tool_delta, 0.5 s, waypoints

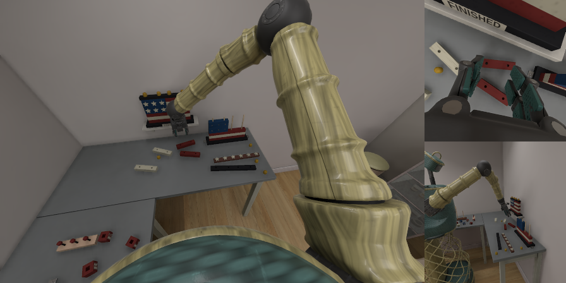R -194 559 673, -11 91 41, 97 0 25, 52. Base. Head -12 44. Camera 727, 0 69 72, 100 0 0

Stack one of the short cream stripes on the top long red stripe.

R467441541529500438500 B500500500
